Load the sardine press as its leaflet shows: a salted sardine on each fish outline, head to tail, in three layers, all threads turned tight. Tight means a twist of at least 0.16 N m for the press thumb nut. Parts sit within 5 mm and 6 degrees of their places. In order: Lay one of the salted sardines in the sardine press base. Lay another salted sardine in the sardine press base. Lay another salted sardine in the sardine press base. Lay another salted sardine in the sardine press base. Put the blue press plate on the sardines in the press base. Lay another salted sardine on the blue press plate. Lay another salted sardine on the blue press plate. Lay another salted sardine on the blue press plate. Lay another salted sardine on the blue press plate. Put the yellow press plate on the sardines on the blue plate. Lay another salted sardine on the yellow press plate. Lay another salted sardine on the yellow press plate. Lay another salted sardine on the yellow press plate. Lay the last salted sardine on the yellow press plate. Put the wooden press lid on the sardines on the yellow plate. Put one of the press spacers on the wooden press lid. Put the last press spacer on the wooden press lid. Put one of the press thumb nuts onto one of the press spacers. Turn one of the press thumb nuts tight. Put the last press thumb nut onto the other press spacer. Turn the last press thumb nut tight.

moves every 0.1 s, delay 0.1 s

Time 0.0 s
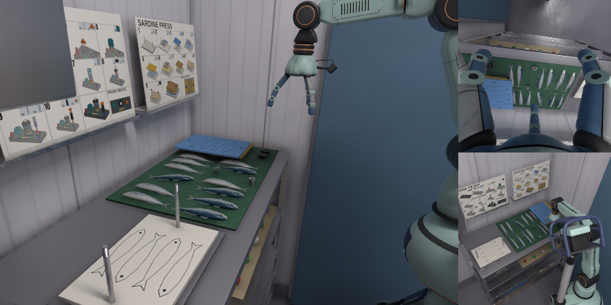C521 R559545474500600500433500426142t500418647i571541647m429541647e639477441

hold
B503502503
B511507512
B522514523
B533521534
B542527543
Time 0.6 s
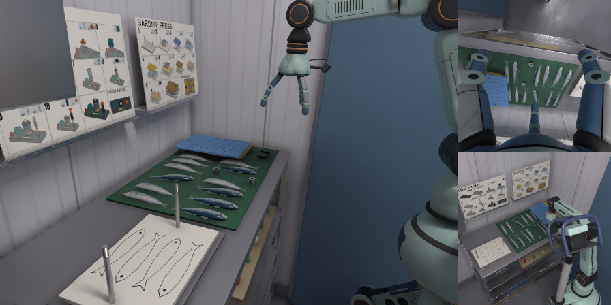C521 R550545470500600500437500423142t500418647i571541647m429541647e634477441

B548531549
B551534553
B552535555
B550534553
B546531549
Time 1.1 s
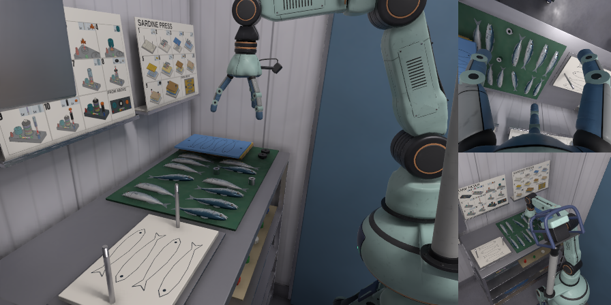C521 R511545450500600500453500412142t500418647i571541647m429541647e601477438

B539526542
B531521534
B522514523
B511507512
hold
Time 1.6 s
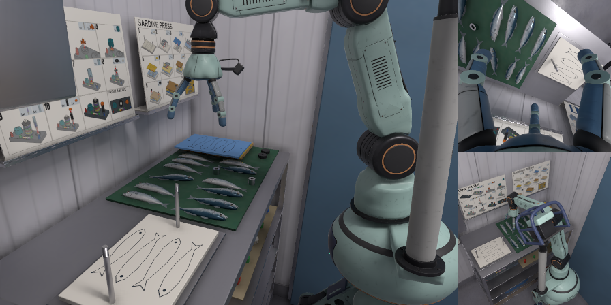C521 R489545433501600500464501407142t500418647i571541647m429541647e576477431

hold
hold
hold
hold
hold
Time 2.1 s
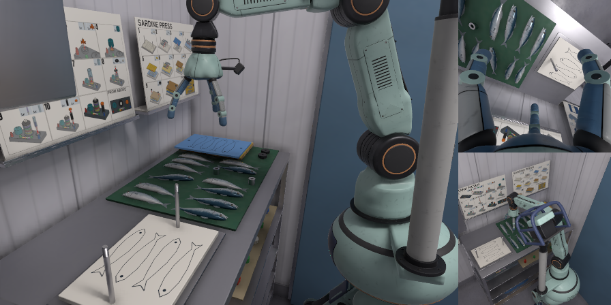C521 R489545432500600500465500406142t500418647i571541647m429541647e576477431

hold
R496509511500501500500t500507500i494497500m506497500
R490519524500502500500t500512500i490494500m510494500
R484529537500502500500t500511500i490494500m510494500
R482535544500502500500t500509499i491495499m509495499
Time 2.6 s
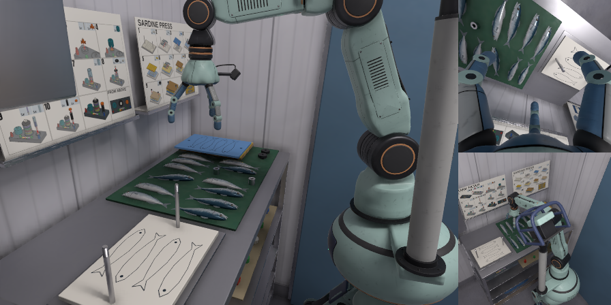C521 R486551439501600500463500407130t500427647i563536647m437536647e573478432

R481538548500502500500t500506500i491495500m509495500
R481539550501502501500t500505500i490495500m510495500
R480540551t500505500i490494500m510494500
R480541551t500507500i490494500m510494500
R480541551t500508500i490494500m510494500
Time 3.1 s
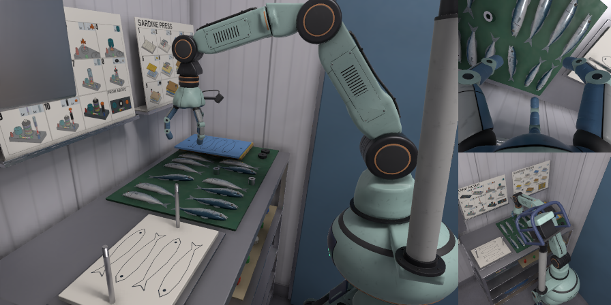C521 R475572466501600500461500408102t500437647i549529647m451529647e558487441

R480541552t500508500i490494500m510494500
R481541551500500500500t500508500i490494500m510494500
R481540549500499500500t500508500i490494500m510494500
R483538546501498501500t500509500i490494500m510494500
R485535543501498501500t500511500i495497500m505497500
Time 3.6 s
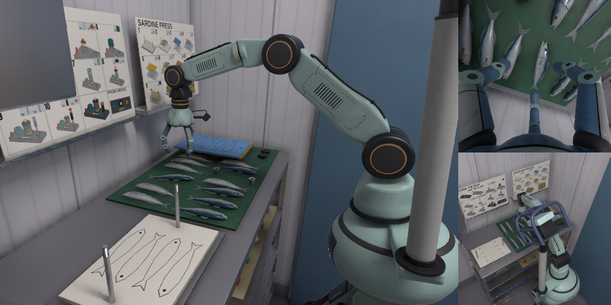C521 R465594493502600499461500408071t500449647i535520647m465520647e542507456

R487528534501498501500t500512500i496498500m504498500
R490520524t500512500
R495510513501499502500t500505499i491495498m509495498
Rt500504500i499499500m501499500
Rt500502500
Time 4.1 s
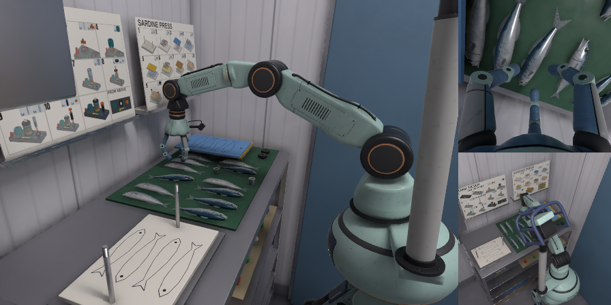C521 R460605507500600499464499407049t500464646i527516646m473516646e535525466

hold
R500502500i502501500m498501500
R500511500
R500521501
R500522501
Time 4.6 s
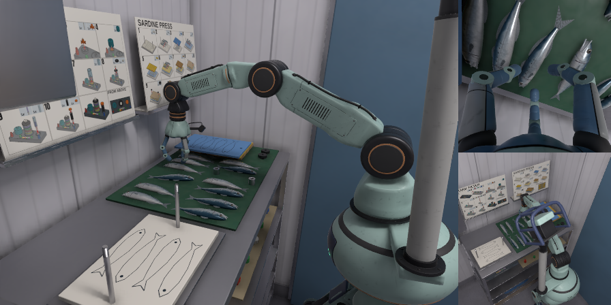C521 R460607506500600500464500407051t500466647i529517647m471517647e535525466

R500518500
R500513500
R500510500
hold
hold
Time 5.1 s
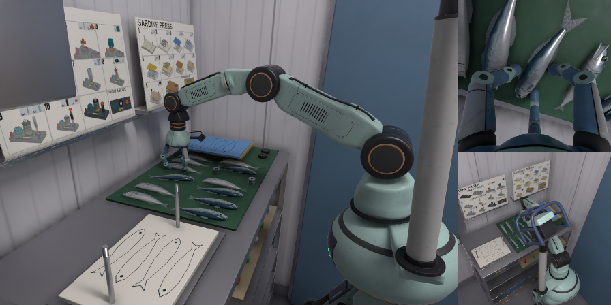C521 R460616507500600500464500407052t500466647i529517646m471517647e533528467

R500502500t500506500i495497500m505497500
Rt500512500i490494500m510494500
Rt500512500m510494500
R499503500t500502500i492495500m501500500
Rt500507496i492495496m510493495
Rt500516492i485491491m521486488
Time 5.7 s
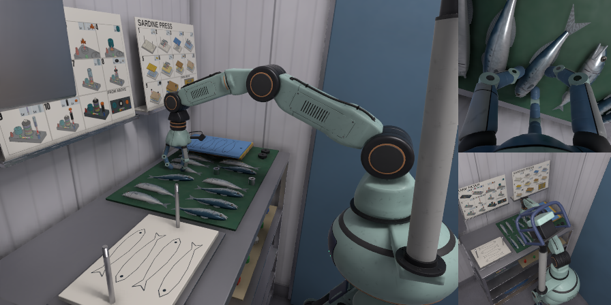C521 R460616507500600500464500407039t500473648i523513647m476515648e533528467

Rt500523489i477487486m527482483
Rt500522490m522485486
Rt500521491i486489491m513487492
Rt500522491i490488493m510486493
R499499500t500523490i490488492m510486492
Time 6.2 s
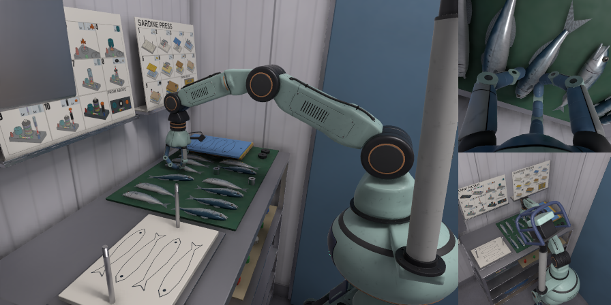C521 R460616507500600500464500407020t500474645i509512641m493512640e533528467

R499488500
R499475496500497500500t500520491i492489493m507487493
R500470479500486500500t500515494i497491497m502489497
R501473460500474500500
R500475449501467500500t500516494i496490496m504488496
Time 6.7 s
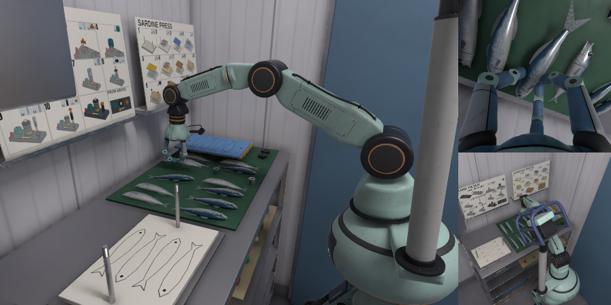C521 R459608503499600500473500404020t500475646i509512641m494513641e535523464

R499478446501465499500
R497482445500464499500t500519492i493489494m506487494
R497485442499463499500t500521490i490488492m508486492
R497489441499464499500t500522490i490487491m509485491
R496492441499465499500
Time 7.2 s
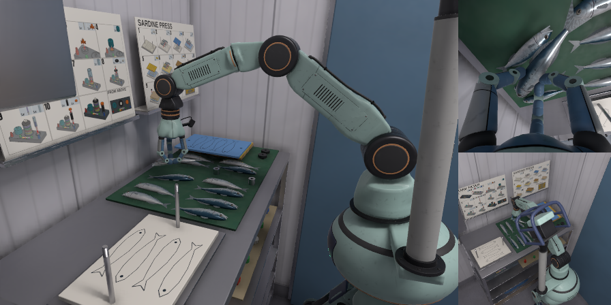C521 R459597474500600501538501407020t500475646i509512642m494513641e539507449

R496495441500465500500
R496497439500465500500
R497499439499467500500
R497500440499469500500
R497501438500470500500
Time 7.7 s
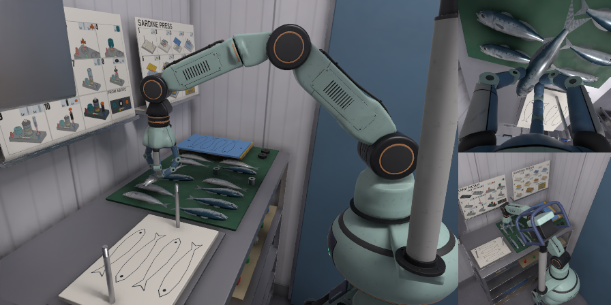C521 R457594440500600500587500450020t500475646i509512642m494513641e539503434

R497503437500473500500
R498505436499478500500t500518492i493489494m505487494
R500507437499484500500t500520491i492489493m507486493
R501509438t500515494i498492497m501490497
R501511439500501500500t500517493i495490495m504488495
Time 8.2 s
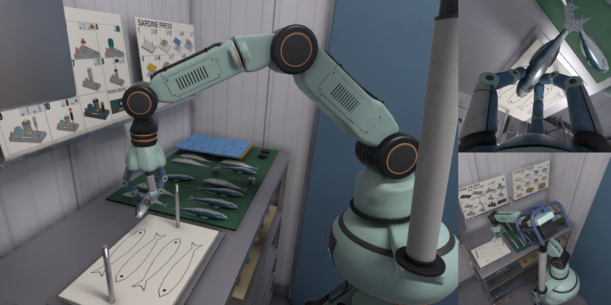C521 R457596406500600500600500494020t500475646i509512642m494513641e538504420

R502513445500509500500t500515494i498492497m501490497
R503514451499514500500
R503513462499515500500
R503511473499512500500
R501506486499506500500
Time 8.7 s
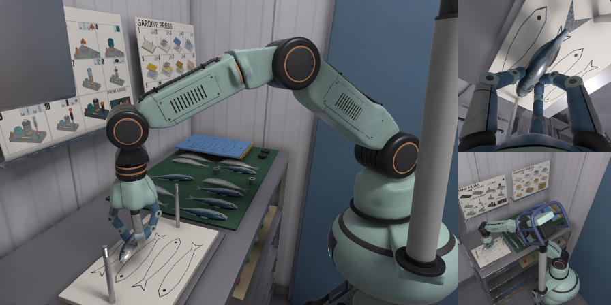C521 R458603378500600501598500478020t500475646i509512642m494513641e535511406

R501502496499502500500
hold
hold
hold
R499500500
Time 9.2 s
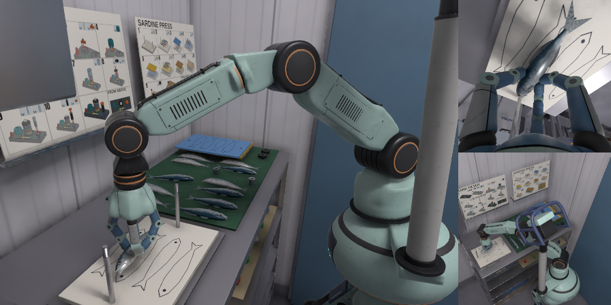C521 R459605374500600500596500473020t500475646i509512642m494513641e535512404

R499504501500499500500
R498511504500497500500
R498515504500496501500
R498514502
R500510500
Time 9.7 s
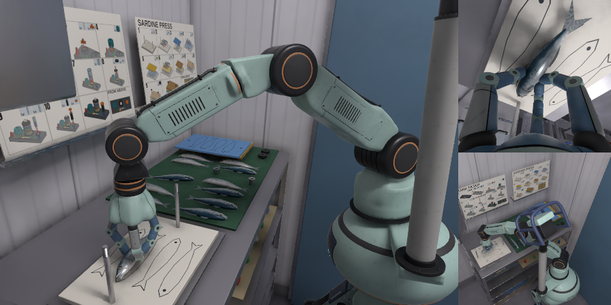C521 R458609376500600500597500476020t500475646i509512642m494513641e534514405

hold
hold
hold
R500502500t500513495i498495498m502495498
R500503500t500504498i506500502m493500502
Rt500495500i515505504m483506504
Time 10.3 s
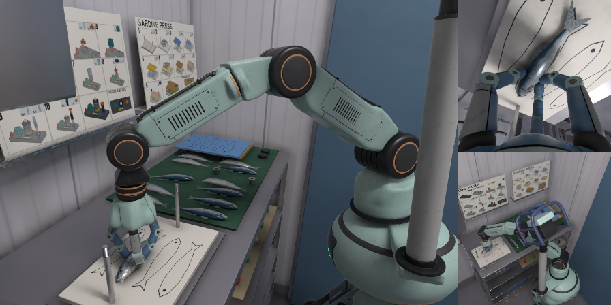C521 R458612376499600500597500477020t500475646i509512642m494513641e533515404

Rt500491501i519507505m479508505
Rt500490501i518506503m480507504
R500497500t500494500i510502501m486500502
R500485500t500498500i504499500m494497501
R499473503500503500500
